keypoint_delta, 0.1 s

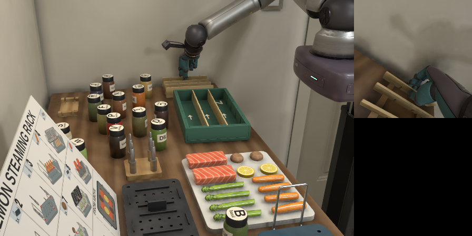R 32 505 1447, -1 100 7, -17 -7 98, 0, tips 15 38 124, 24 52 125, 7 52 125, -10 40 63, -21 40 57. Base. Camera 1408, 0 43 90, 100 -1 0

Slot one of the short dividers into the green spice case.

R502458491t501512496i499494498m499494497r500500498l501500498
